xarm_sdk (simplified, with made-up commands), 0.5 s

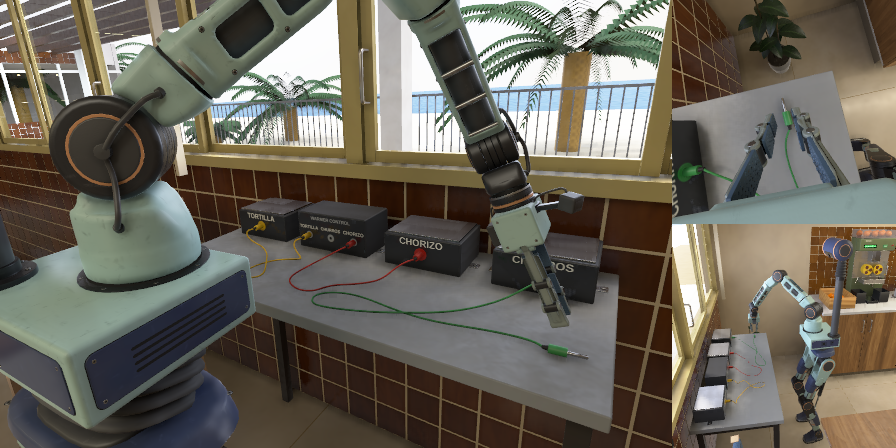R 429 -439 884, -2 -42 -91, -100 3 0, 28. Base. Camera -241 -444 1238, 81 50 -31, 51 -86 -6
arm.set_servo_cartesian([428.6, -438.8, 884.3, 179.7, -24.7, -91.5])
arm.set_gripper_position(171)
base.move(0.0, 0.0, 0.0)

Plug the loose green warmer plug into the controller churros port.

arm.set_servo_cartesian([428.4, -439.0, 859.8, 179.7, -24.7, -91.3])
base.move(0.2, 0.0, 0.0)
